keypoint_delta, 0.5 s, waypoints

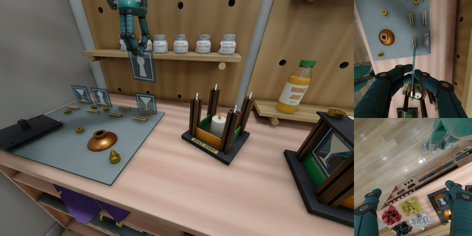R 345 -67 -206, 0 100 0, -71 0 71, 126, tips 0 -75 146, 12 74 147, -12 74 147. L -117 36 453, 0 100 0, 44 0 90, 0, tips 0 9 145, 12 -7 147, -12 -7 146. Base. Head 45 32. Camera 320, 0 53 85, 100 0 0

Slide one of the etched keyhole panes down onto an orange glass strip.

R500501500500499501500499501 L685489457499500494488498491t500485492i500512494m500510495 B500500500 E499500
